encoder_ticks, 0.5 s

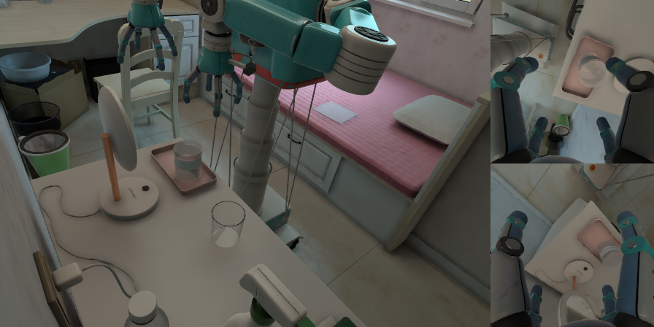R joints 92 20 -63 79 90 -100 -13, 449 9 269, 0 0 -100, 0 100 0, 126, tips 0 -73 123, 72 0 123, 0 72 123, -72 0 123. L joints 72 61 -58 121 -87 94 141, 383 210 226, 0 -4 -100, 41 91 -3, 104, tips 0 59 123, 59 0 123, 0 -59 123, -59 0 123. Torso joints 481. Camera 772 772 574, -54 -58 -61, -78 61 12
3093,2277,1332,2948,3071,909,1899,126,0,-73,123,72,0,123,0,72,123,-72,0,123,2863,2743,1389,3430,1054,3117,3648,104,0,59,123,59,0,123,0,-59,123,-59,0,123,481

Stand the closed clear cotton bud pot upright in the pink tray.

done
